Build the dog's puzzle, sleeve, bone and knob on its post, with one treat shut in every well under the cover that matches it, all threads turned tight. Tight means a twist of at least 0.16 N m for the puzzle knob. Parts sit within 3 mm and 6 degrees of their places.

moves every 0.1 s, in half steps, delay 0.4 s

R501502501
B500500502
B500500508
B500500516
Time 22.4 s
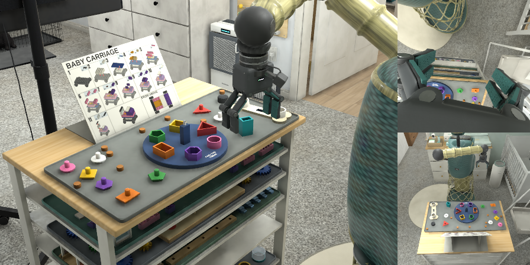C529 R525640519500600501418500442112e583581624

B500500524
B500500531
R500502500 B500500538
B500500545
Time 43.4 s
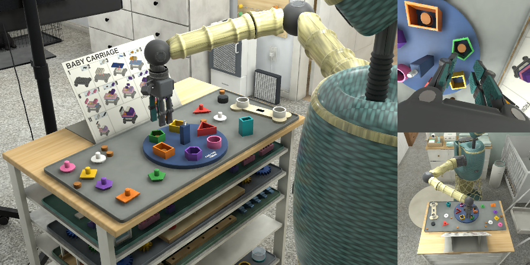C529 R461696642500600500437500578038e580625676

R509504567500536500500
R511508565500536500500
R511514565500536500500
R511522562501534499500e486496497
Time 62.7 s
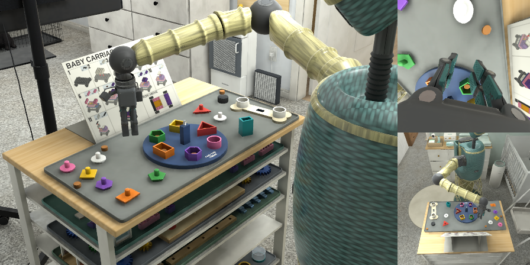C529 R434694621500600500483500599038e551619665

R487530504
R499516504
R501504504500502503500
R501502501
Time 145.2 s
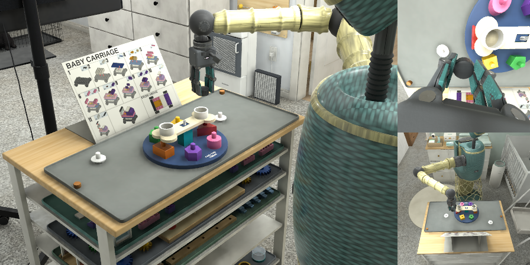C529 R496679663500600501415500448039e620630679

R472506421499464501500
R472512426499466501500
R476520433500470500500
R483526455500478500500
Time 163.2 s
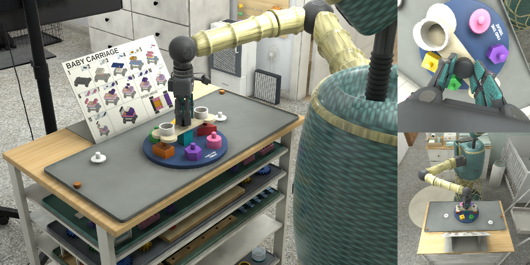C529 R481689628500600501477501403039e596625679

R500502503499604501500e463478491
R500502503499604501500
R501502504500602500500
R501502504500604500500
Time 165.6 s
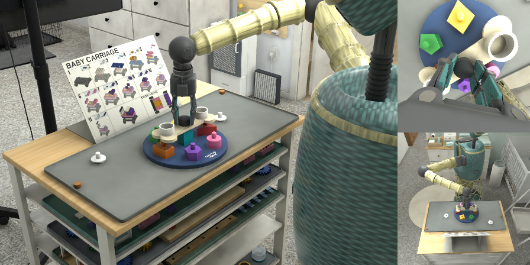C529 R481689628500600501599501484039e595615676

hold
hold
R503502503500500500510
hold
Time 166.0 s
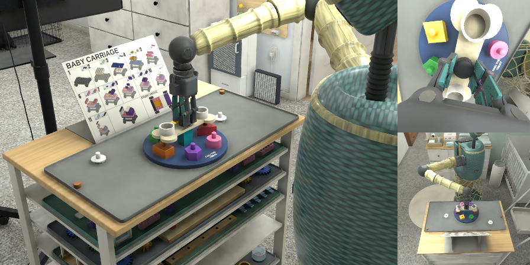C529 R481689628500600501568501427039e595613676

hold
hold
R500502500500494500500
R501502501500460500500
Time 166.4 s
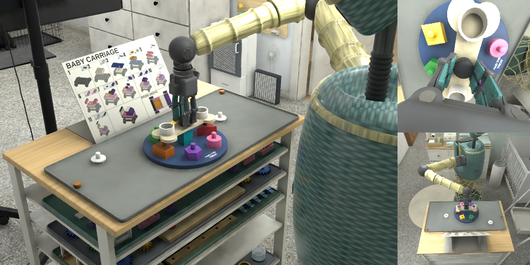C529 R481690628500600501567501425047e595613676

R500502503500422500500
R500502503499402501500e465492493
R501502501499396501500
R503502503500396500500
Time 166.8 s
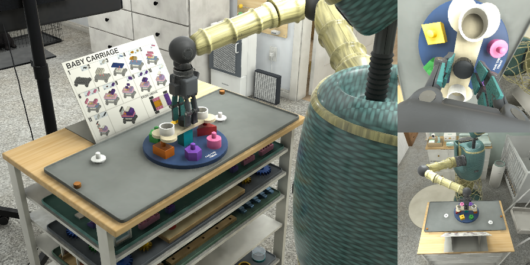C529 R481690628500600501570501429049e595613676

R500500503500396500500
R499502501500398500500e463488494
R501502501500396500500
R503502503500396500500
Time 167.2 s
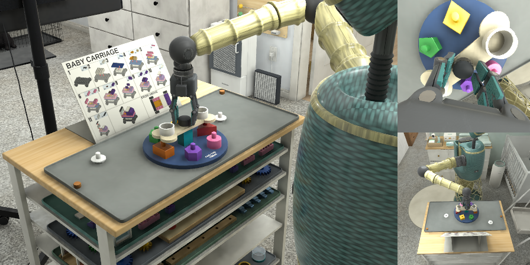C529 R481690629499600500600501494049e596615676

R501502501500396500500e463490494
R499502501500398500500
R500502503499398501500
R501502501499396501500
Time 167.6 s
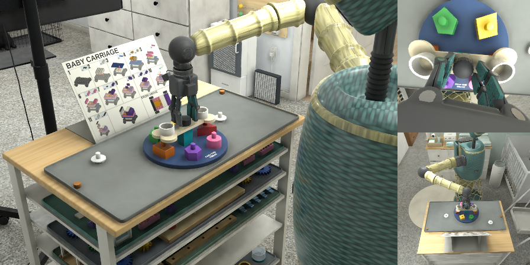C529 R481689629500600500576500565049e595617677

R501502501501396501500
R500502503501398501500e462490493
R501502501500398500500
R501502501500396500500
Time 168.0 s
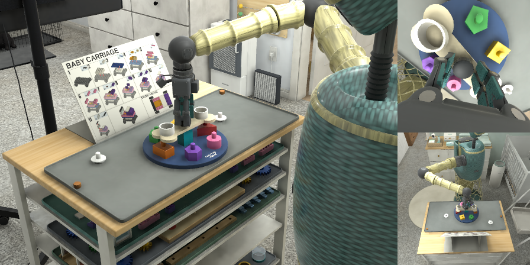C529 R481690629500600500509500600049e595619677

R500502500500396500500
R500502500500398500500e460492494
R501502501500396500500
R503502503500398500500
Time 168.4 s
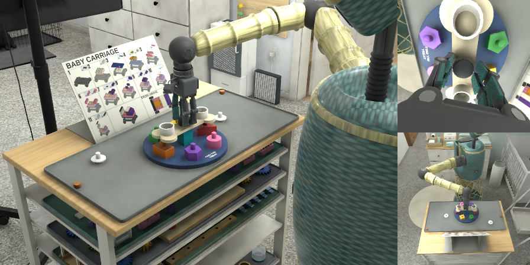C529 R481690629500600501436499577049e596621678

R501502501500398500500
R500502500500396500500
R501502501500396500500e460492494
R501502501500396500500
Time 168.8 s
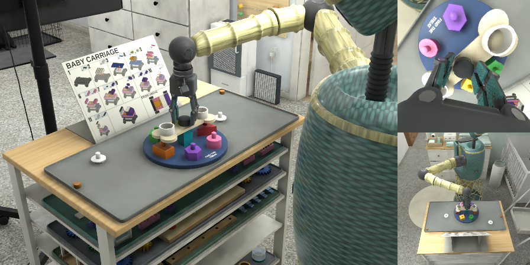C529 R481690629499600501402499520049e596623678

R501502501500396500500
R501502501500396500500
R501502501500396500500
R501502501500398500500e460492494
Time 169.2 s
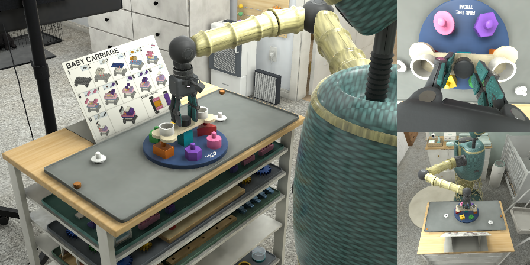C529 R481689628500600501421500439049e596625679

R501502501500420500500
R501502501500460500500
hold
hold
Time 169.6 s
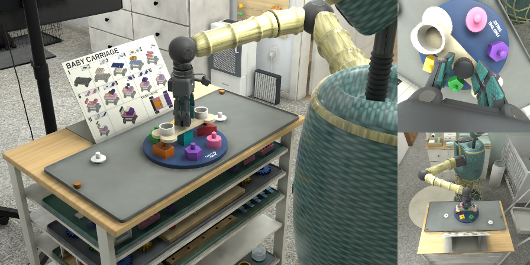C529 R481690628500600501487501401049e596625679

R501502501499500501460
R500502503499500501460
R501502501500500500460
R501502501500500500490
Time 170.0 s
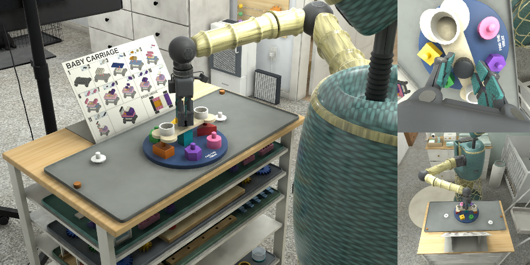C529 R481689628500600501514501401049e596627679

R501502501500524500490
R501502501500566500490
R500502503500594500500
R500502503500602500500
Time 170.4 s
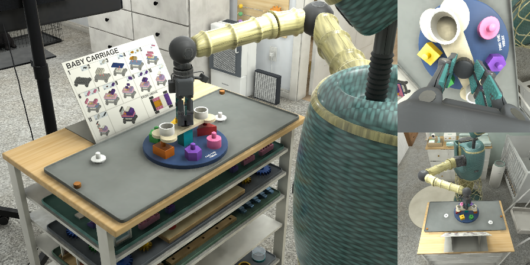C529 R481689628499600501514501401039e596627679

R500502503500602500500e460476491
R500502503500604500500
R500502503500604500500
R500502503500602500500e460476491
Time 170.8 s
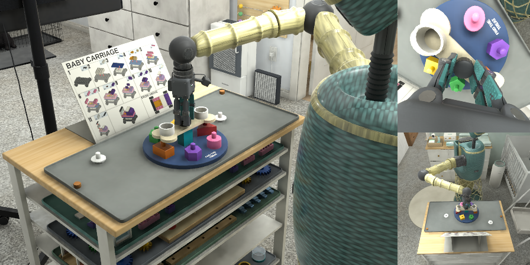C529 R481689628499600501464500407038e596626679

R500502503500604500500
R501502504499604501500
R501502504499604501500
R501502504499604501500
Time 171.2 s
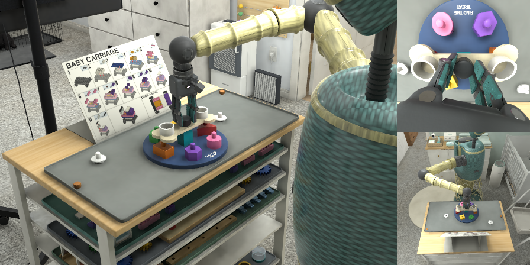C529 R481690628500600501409500458038e596624678

R501502504500602500500e463474491
R501502504500604500500
R501502504499604501500
R501502504499602501500
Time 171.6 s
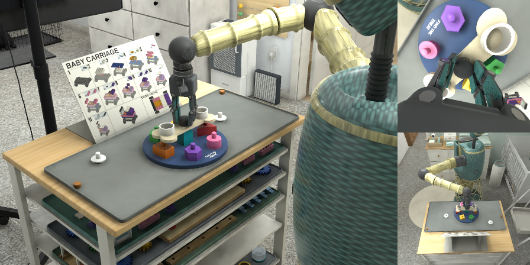C529 R481690628500600501406499534038e596623678

R501502504500604500500e462474490
R501502504500604500500
R501502504500604500500
R503502503500602500500
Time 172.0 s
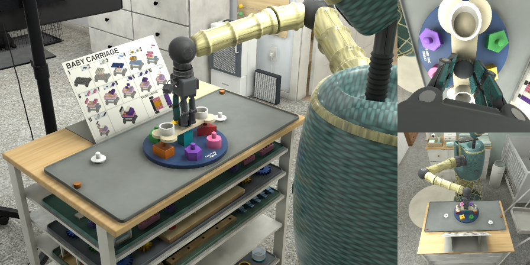C529 R481690628499600501456499590038e595621678

R503502503499604501500e463472488
R503502503499604501500
R503502503499602501500
R503502503499602501500
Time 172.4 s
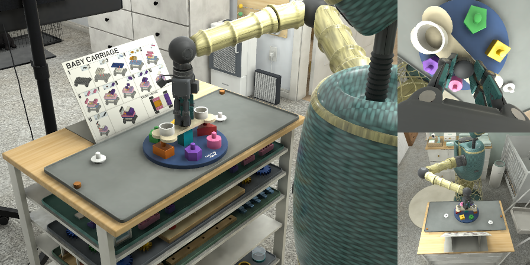C529 R481690628500600501532499595038e595619677

R503502503499604501500e462472487
R503502503499604501500
R503502503499604501500
R503502503499604501500
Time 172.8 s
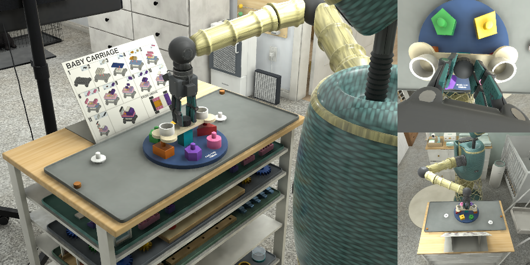C529 R481690628500600501589500546038e595617677

R501502501500602500500e466468488
R501502501500594500500
R501502501500556500500
R501502501500520500500
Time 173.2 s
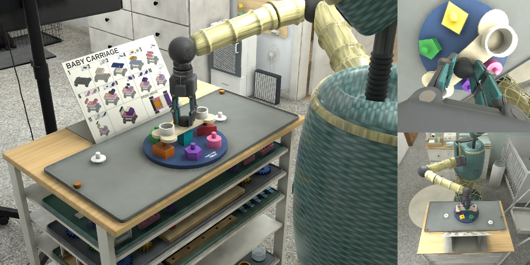C529 R481690628500600501596500470038e595615676

hold
hold
R503502503500500500510
hold
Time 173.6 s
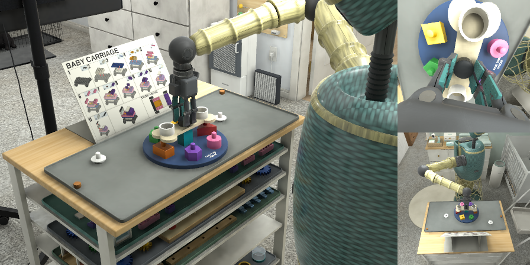C529 R481690628500600501567501426038e595613676

hold
hold
R500502500500490500500
R500502500500452500500
